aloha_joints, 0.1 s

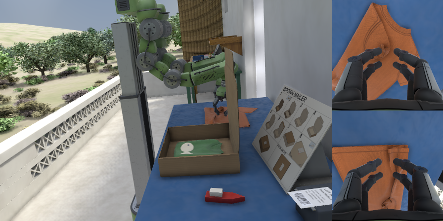R joints 1 -16 53 66 114 154 -67, 415 -207 81, -22 0 -98, -98 0 22, 25, tips 19 -20 147, 18 20 146, -18 20 147, -18 -20 147. L joints -19 -16 61 56 49 -138 -72, 441 90 88, -9 9 -99, 79 62 -2, 25, tips 19 21 146, 18 -21 147, -18 -21 146, -18 21 146. Torso joints 781. Base. Camera 337 -1742 544, -14 95 -26, 99 12 -12
[-0.326, -0.284, 1.073, 0.979, 0.857, -2.404, -1.254, 0.20, 0.019, 0.021, 0.146, 0.018, -0.021, 0.147, -0.018, -0.021, 0.146, -0.018, 0.021, 0.146, 0.024, -0.283, 0.933, 1.144, 1.994, 2.693, -1.171, 0.20, 0.019, -0.020, 0.147, 0.018, 0.020, 0.146, -0.018, 0.020, 0.147, -0.018, -0.020, 0.147, 0.781, 0.000, 0.000, 0.000]

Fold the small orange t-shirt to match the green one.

[-0.296, -0.329, 1.055, 1.096, 0.855, -2.344, -1.419, 0.20, 0.019, 0.021, 0.146, 0.018, -0.021, 0.146, -0.018, -0.021, 0.146, -0.018, 0.022, 0.147, 0.020, -0.307, 0.955, 1.192, 1.994, 2.689, -1.163, 0.19, 0.019, -0.021, 0.147, 0.018, 0.021, 0.147, -0.018, 0.020, 0.146, -0.018, -0.021, 0.147, 0.781, 0.000, 0.000, 0.000]
